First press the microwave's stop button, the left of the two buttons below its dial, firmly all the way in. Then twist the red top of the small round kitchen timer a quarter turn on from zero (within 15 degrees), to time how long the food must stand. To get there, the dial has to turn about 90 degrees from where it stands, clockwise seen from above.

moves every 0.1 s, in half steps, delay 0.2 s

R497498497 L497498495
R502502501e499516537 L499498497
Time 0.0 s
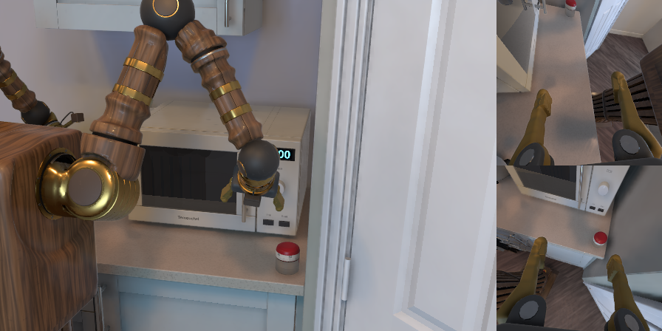C519 R506610513497565576599513493100e466513484 L402621578570563465492458409100e338530547

R503508511500500500487e500526561
R506522533501502498500e505538577
R510538562503504497474e510544583
R515554586506508495500e516552583
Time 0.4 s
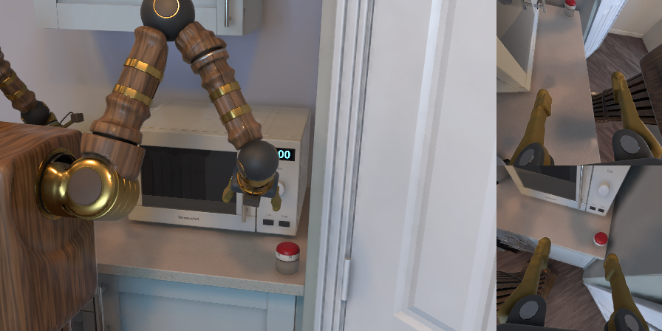C519 R506610514497565576599513493090e466514486 L402621578570563465492459409100e338530547

R517564602507510492464
R517572612509512492500
R518574617509512490464
R518578619509512490500
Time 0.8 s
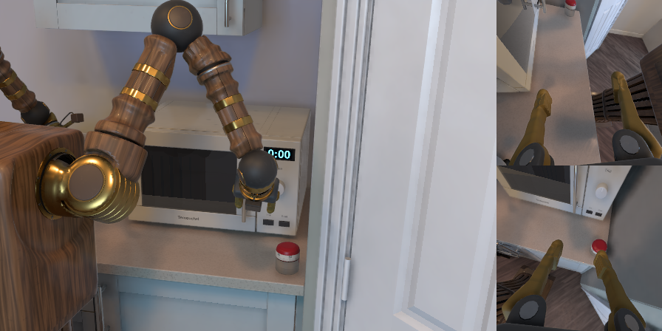C519 R509619528501564577599511490045e469520496 L402621579570563466493459409100e338530547

R519580619509512490469
R518580619509512490500
R518582619509512490500
R518584619509514490500
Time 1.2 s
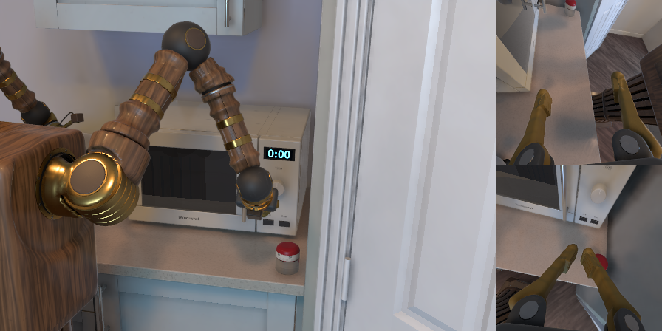C519 R512631546509560580599506484000e471530508 L402621579570563466493459409100e338530547

R518584617511514491500e497610577
R517586614509512492500e498612568
R516588610509512492500e497616562
R514582597
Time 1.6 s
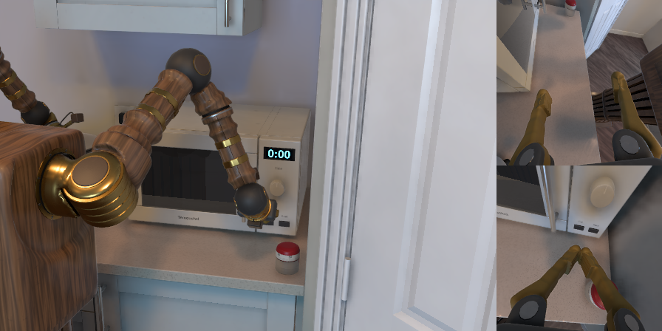C519 R515642563516556581598503479000e471543519 L402621579570563466493459409100e338530547

R510570581506506495500
R508552563
R507536546
R505522537
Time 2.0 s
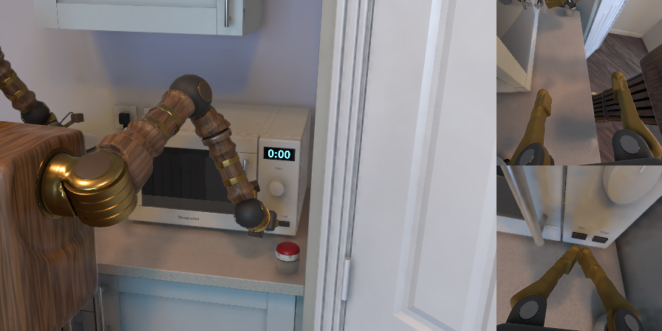C519 R518656580522552582597500474000e471558527 L402621579570563466493459409100e338530547

R504510533
R504502533
R504500533
R503498530
